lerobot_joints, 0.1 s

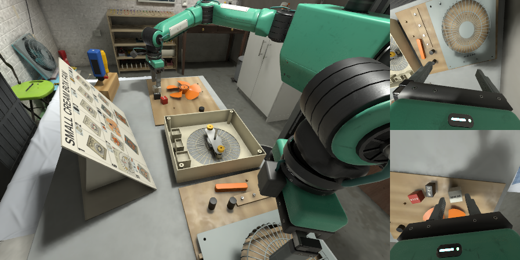R joints 92 58 -102 85 -88 79 21, 639 -432 865, 0 1 -100, 10 -100 -1, 50. L joints 94 46 -83 78 90 -100 -3, 687 350 1016, 0 1 -100, 57 82 1, 110. Torso joints 583. Base. Camera 874 393 1302, -39 -64 -66, -89 45 8
{"right_j1.pos": 91.5, "right_j2.pos": 57.8, "right_j3.pos": -102.2, "right_j4.pos": 84.7, "right_j5.pos": -88.0, "right_j6.pos": 78.8, "right_j7.pos": 21.1, "right_grip.pos": 45, "left_j1.pos": 93.8, "left_j2.pos": 45.9, "left_j3.pos": -83.4, "left_j4.pos": 77.7, "left_j5.pos": 90.0, "left_j6.pos": -99.9, "left_j7.pos": -2.9, "left_grip.pos": 100, "t1.pos": 582.5, "forward.pos": 0.0, "left.pos": 0.0, "turn_left.pos": 0.0}

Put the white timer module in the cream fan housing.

{"right_j1.pos": 91.1, "right_j2.pos": 57.4, "right_j3.pos": -104.4, "right_j4.pos": 84.3, "right_j5.pos": -87.9, "right_j6.pos": 76.7, "right_j7.pos": 22.1, "right_grip.pos": 45, "left_j1.pos": 93.8, "left_j2.pos": 45.9, "left_j3.pos": -83.4, "left_j4.pos": 77.6, "left_j5.pos": 90.0, "left_j6.pos": -99.9, "left_j7.pos": -2.9, "left_grip.pos": 100, "t1.pos": 582.2, "forward.pos": 0.1, "left.pos": 0.1, "turn_left.pos": 0.0}
